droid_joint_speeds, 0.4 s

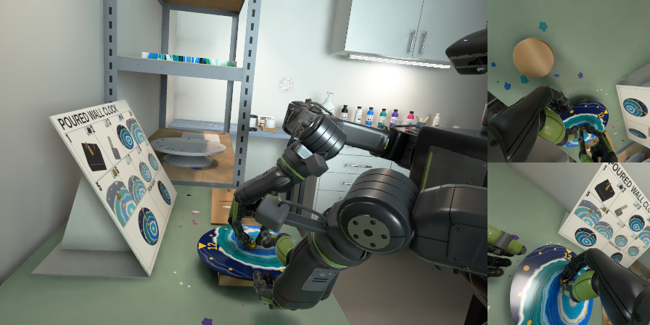R joints 100 8 -91 93 63 -93 94, 500 49 902, -1 0 -100, 99 -17 -1, 11, tips 15 33 125, 24 59 125, 6 58 125, -10 40 66, -21 39 59. L joints 113 63 -114 107 -61 50 -48, 495 169 926, 24 -94 -25, -10 -28 95, 35, tips 15 -23 124, 21 -72 125, 4 -74 126, -12 -76 122, -27 -80 110. Torso joints 286. Base. Camera 589 604 1181, -11 -97 -24, -99 9 9

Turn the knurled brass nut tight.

[0.20, -0.40, -0.18, -0.57, 0.46, -0.47, 0.92, 0.91, 0.002, 0.002, 0.000, 0.000, 0.000, 0.000, 0.000, 0.000, 0.000, 0.000, 0.000, 0.000, 0.000, 0.000, 0.000, 0.01, 0.00, 0.00, 0.01, -0.01, 0.00, 0.02, 0.64, 0.000, 0.000, 0.000, 0.000, 0.000, 0.000, 0.000, 0.000, 0.000, 0.000, 0.000, 0.000, 0.000, 0.000, 0.000, 0.000, 0.000, 0.000, 0.000]
